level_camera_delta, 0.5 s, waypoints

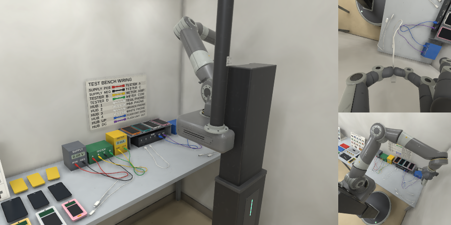R 332 288 1587, -2 100 2, -82 -2 58, 0, tips 0 -14 158, 30 117 164, 0 6 160, -30 116 163. Base. Camera 721, 0 30 96, 100 -1 0

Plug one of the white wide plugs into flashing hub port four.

R502442495499494499500t500503498i500500500m500495497r500501500 B500500500
